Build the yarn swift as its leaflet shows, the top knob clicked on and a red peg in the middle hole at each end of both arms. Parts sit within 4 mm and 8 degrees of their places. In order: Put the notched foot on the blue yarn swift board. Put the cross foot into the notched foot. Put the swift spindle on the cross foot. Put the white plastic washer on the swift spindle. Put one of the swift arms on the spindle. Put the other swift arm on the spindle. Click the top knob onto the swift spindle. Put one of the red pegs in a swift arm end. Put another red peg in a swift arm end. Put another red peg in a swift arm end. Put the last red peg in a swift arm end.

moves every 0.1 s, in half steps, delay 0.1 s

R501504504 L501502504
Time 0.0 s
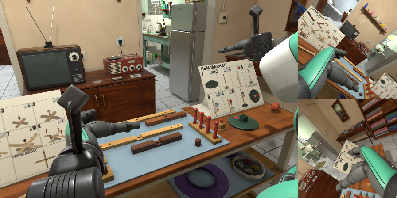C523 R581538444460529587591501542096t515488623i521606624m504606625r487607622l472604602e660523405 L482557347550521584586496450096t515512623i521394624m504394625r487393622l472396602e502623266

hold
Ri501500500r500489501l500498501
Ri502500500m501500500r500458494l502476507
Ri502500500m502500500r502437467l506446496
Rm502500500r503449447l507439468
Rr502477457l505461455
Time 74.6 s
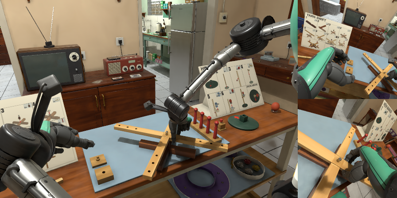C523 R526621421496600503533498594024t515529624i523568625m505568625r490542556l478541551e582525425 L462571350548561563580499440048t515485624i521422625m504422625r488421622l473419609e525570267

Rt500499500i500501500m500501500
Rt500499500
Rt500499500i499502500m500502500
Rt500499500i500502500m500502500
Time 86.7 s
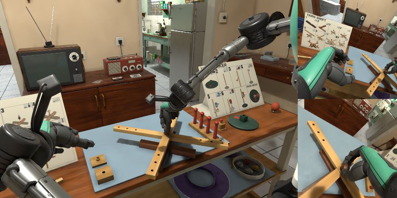C523 R517611424496600501481498598015t516532624i523560625m506565625r490543556l478542551e591522432 L462571351548561563580499440048t515485624i521422625m504422625r488421622l473419609e525570267

Rt500508498i500498499m500494498
Rt501500500i500501500m499500500
Rt500499500m500501500
Rt500499500i500502500m500502500
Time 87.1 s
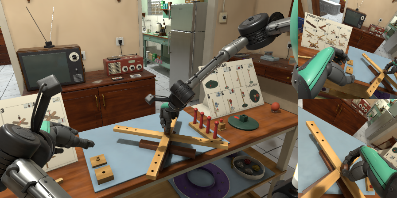C523 R517611424496600501483498598017t516531624i523560625m506565625r490543556l478542551e590522431 L462571350548561563580499440048t515485624i521422625m504422625r488421622l473419609e525570267

Rt500498500i500503500m500502500
Rt500498500i500503500m500503500
Rt500491500i500510501m500508500r500499504l500499503
Ri500510501m500506500r500499503
Rr500498507l501498506
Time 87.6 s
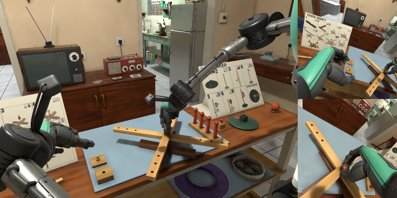C523 R518611424496600501483498598026t515527624i523565625m506570625r490542556l478541551e591522432 L462571350548561563580499440048t515485624i521422625m504422625r488421622l473419609e525570267

Rr500499504l500499504
Rl500500503
Rr500500502l500500502
Rr500500502
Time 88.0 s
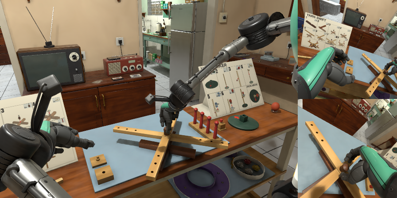C523 R518611424496600501483498598038t515521624i523573626m506574625r490541563l478540558e591522432 L462571350548561563580499440048t515485624i521422625m504422625r488421622l473419609e525570267

Rr500500502
Rr500500502l501500501
hold
Rl500500501
R498498501
R498488501
R501472502500502500500
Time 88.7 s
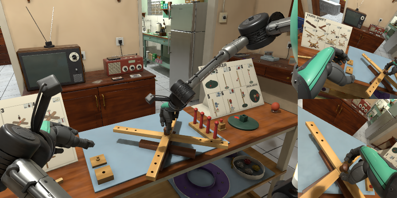C523 R518610424496600501483498598038t515521624i523573626m506574625r490541566l478539559e591522432 L462571350548561563580499440048t515485624i521422625m504422625r488421622l473419609e525570267

R504454502
R514454502500502503500e529468521
R530468508499504508500e545472525
R537488508498504511500
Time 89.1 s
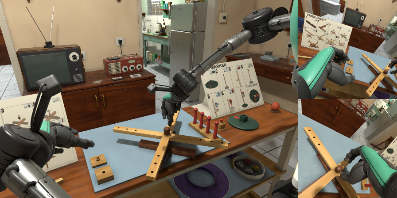C523 R520601424494600501484498599038t515521624i523573626m506574625r490541566l478539559e594518434 L462571350548561563580499440048t515485624i521422625m504422625r488421622l473419609e525570267

R531498510498504511500
R519502506500504507500
R507504503500502503500
hold
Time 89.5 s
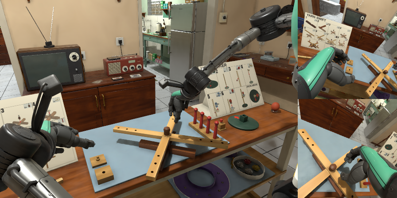C523 R526599426487599501487497599038t515521624i523573626m506574625r490541566l478539559e602516437 L463571351548561563580499440048t515485624i521422625m504422625r488421622l473419609e525570267

R497504502
hold
Rt499499500i500502500m500499500
Rt499492502i499510502m499490495
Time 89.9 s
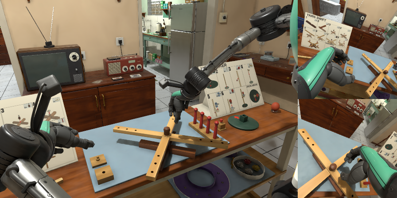C523 R526600426487599501487497599038t515521624i523573626m506574625r490541566l478539559e602516437 L462571350548561563580499440048t515485624i521422625m504422625r488421622l473419609e525570267

Rt500481501i496522501m499478479
Rt500473500i495527499m500472461
Rt500475497i494522496m501482457
Rt500485497i495511497m501493472
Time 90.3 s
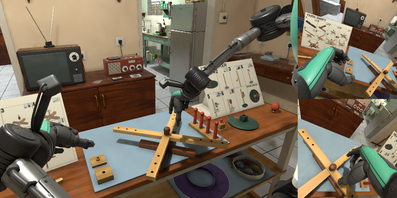C523 R526600426487599501487497599060t515498626i519599626m505546595r490541566l478539559e602516438 L462571350548561563580499440048t515485624i521422625m504422625r488421622l473419609e525570267

hold
Rm500500497
hold
Rm500500499
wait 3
